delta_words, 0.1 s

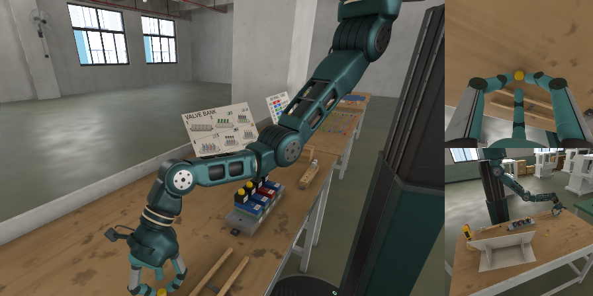R -130 452 335, 1 100 0, 65 -1 76, 26, tips 0 -22 153, 18 11 152, -18 11 152. Base. Camera 493, 0 38 93, 100 -1 0

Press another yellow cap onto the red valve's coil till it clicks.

R down 3 away 1 tipaway 0 open 1t500500499i500500500m500500500 B500500500
